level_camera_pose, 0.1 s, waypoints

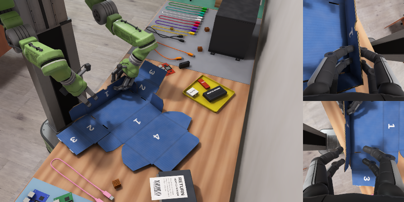R -239 766 756, 24 92 32, 73 5 -69, 47, tips 19 -32 147, 18 31 146, -18 32 146, -18 -32 147. L -135 843 903, -53 83 -17, -62 -25 74, 0, tips 18 9 146, 18 -5 145, -18 -8 145, -18 6 146. Base. Camera 891, 2 72 69, 100 -3 0
R440691439524592532573505431047t500500500i500500500m500500500r500500500 L466711476447583483438475574000t500500500i500500500m500500500r500500500 B500500500

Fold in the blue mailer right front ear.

R425700429552565555572500431049t499500500i500502500m500501500r500499500 L466712476447583484437474573001t500469481i500536473m500539473r500462471
